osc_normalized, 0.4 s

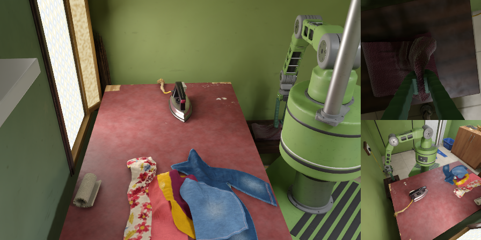R 447 -473 508, 0 0 -100, -74 -67 0, 8. Camera -276 1202 1638, 57 -62 -54, -74 -67 -1

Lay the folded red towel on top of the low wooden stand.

[0.001, 0.001, 0.033, 0.000, 0.000, 0.000, 1.00]
